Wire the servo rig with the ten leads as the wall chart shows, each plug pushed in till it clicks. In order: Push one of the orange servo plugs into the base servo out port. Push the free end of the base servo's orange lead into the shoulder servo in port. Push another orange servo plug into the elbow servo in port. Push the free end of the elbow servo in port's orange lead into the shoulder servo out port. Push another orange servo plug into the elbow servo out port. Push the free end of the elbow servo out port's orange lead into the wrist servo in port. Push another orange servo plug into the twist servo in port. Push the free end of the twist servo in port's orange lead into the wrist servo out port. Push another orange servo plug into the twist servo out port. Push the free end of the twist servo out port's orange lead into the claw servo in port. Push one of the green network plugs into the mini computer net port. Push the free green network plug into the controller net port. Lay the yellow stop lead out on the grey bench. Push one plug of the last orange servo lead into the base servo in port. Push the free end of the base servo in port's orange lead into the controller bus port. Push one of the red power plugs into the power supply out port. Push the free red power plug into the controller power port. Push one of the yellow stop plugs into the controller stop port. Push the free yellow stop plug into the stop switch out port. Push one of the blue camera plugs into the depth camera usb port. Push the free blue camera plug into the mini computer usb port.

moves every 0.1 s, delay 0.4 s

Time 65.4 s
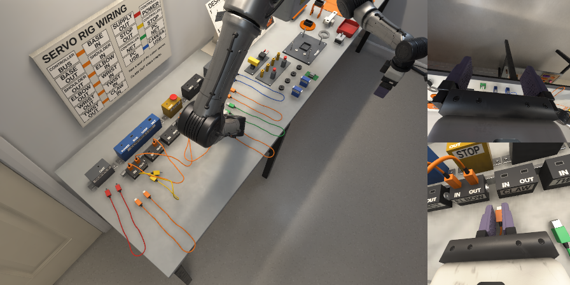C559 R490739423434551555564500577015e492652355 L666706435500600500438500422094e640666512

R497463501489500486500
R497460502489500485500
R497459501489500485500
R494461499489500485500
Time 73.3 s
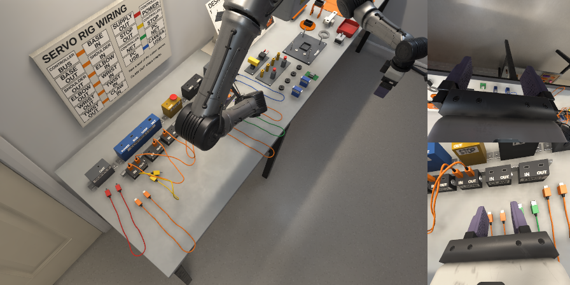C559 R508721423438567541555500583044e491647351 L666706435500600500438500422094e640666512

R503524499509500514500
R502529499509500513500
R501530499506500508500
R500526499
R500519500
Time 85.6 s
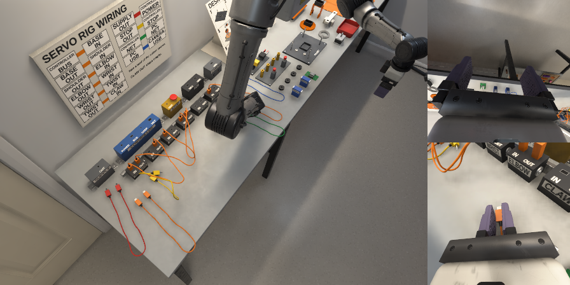C559 R501739413416547472468501595015e509666370 L666706435500600500438500422094e640666512

R497464501497511483500
R498463501497511483500
R496464501497510483500
R489467500497510483500
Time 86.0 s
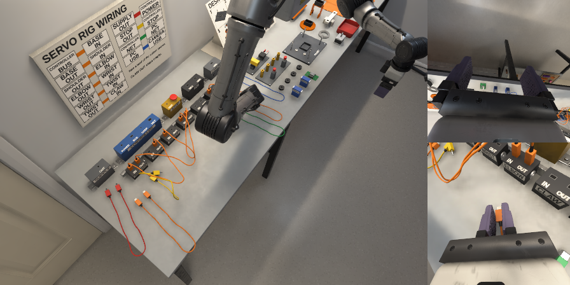C559 R500730414423560478478507597015e502661364 L666706435500600500438500422094e640666512

R480472498497510483500
R470479496497511483500
R464486495497511483500
R462493494497510483500
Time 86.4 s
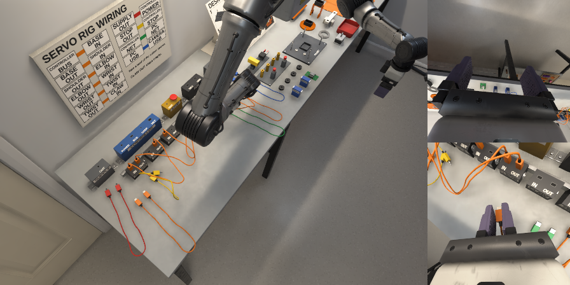C559 R499715414437577486496515599015e490651356 L666706435500600500438500422094e640666512

R462497494497510483500
R462501494497510483500
R461503494498510482500
R462507494498510482500e488476497
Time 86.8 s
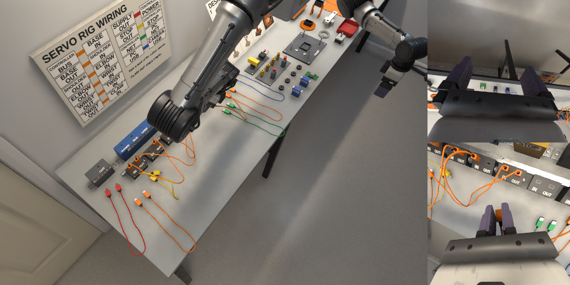C559 R486707412456589491516518597015e476635350 L666706435500600500438500422094e640666512

R463510494497511483500
R466516495497511483500
R470521496498510483500
R480527497498510482500
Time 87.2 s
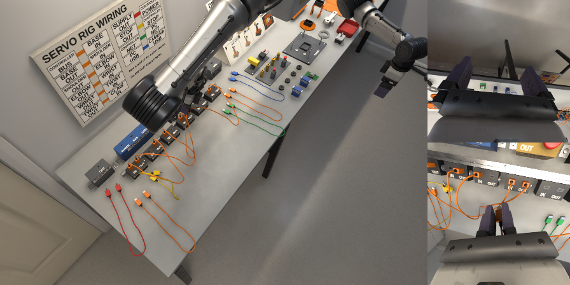C559 R470708410478597492534516593015e466620347 L666706435500600500438500422094e640666512

R491530499497510483500
R498525501498509486500
R501516501498507489500
R501507500499504494500
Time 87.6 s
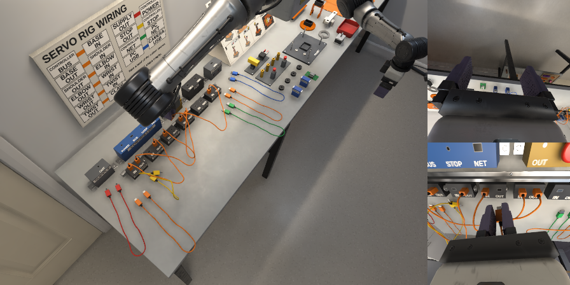C559 R456715408501599489551509586015e462617349 L666706435500600500438500422094e640666512

hold
R501500500500501500500
hold
hold
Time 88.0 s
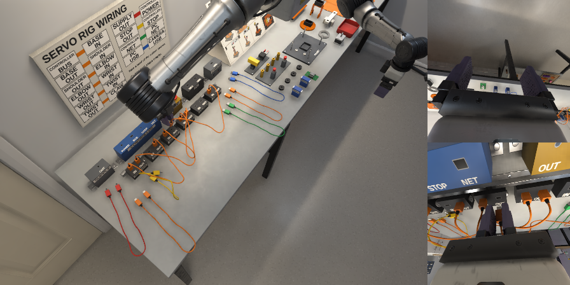C559 R455724408519597485561501579015e461623356 L666706435500600500438500422094e640666512

hold
hold
hold
R498506500496500494500
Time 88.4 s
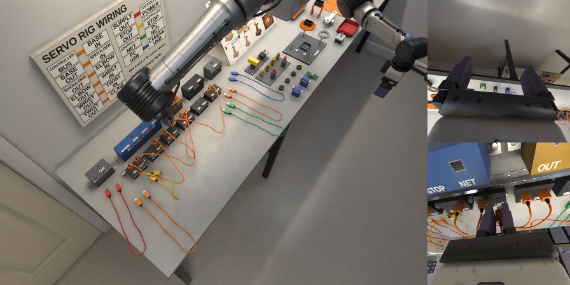C559 R456724408519597485562500578015e461624357 L666706435500600500438500422094e640666512

R497511500491500489500
R497513502489500486500e498522525
R499512502490500487500
R500509501494500492500
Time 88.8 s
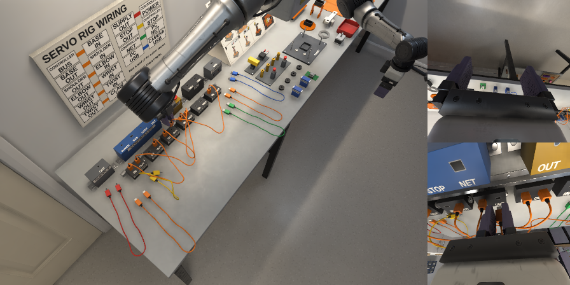C559 R456725408520597484562500578015e461624357 L666706435500600500438500422094e640666512

R500506501
R499505500
R500506499
R500506500
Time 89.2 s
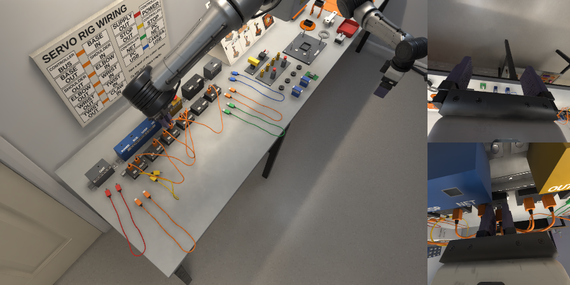C559 R455730409537588471562500579015e460633368 L666706435500600500438500422094e640666512

R500506500
R500508500
R500508500
hold
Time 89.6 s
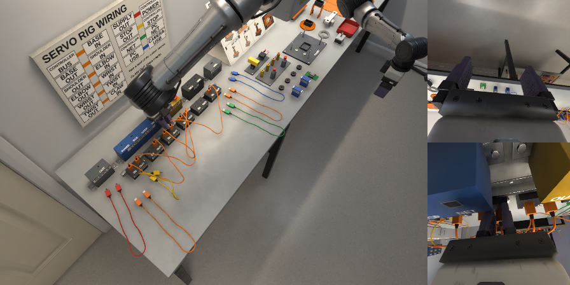C559 R455732409538588470562500579015e460634369 L666706435500600500438500422094e640666512

R500505500
hold
hold
R500502500501500501514
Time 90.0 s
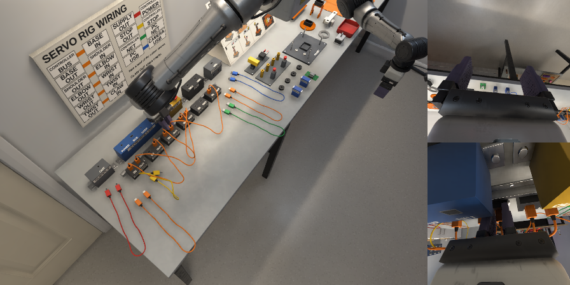C559 R455733409538587470562500579015e460635370 L666706435500600500438500422094e640666512

R500501500501500502507
R500500500
R501500499500500501500
hold
R500500500
hold
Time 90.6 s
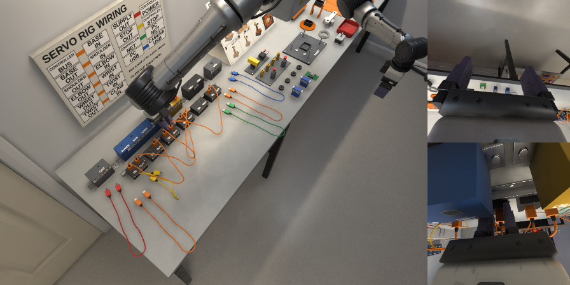C559 R455733409538588470562500579024e460635370 L666706435500600500438500422094e640666512

hold
R499494500501500502500
R499487501503500504500
R499474500506499509500
R502464502509499513500
R512464510511499515500
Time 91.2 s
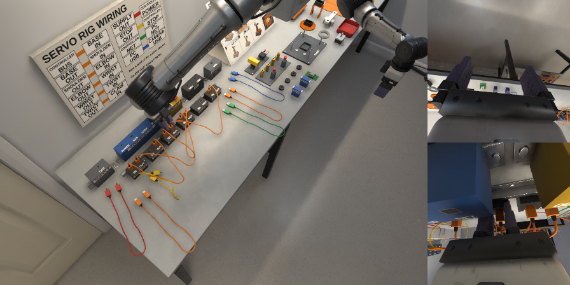C559 R455733409537588470562500579022e460635369 L666706435500600500438500422094e640666512

R524471521511499515500
R533481529511499514500e508497488
R537488531511499515522e510508494
R538492531511498515500e510515500
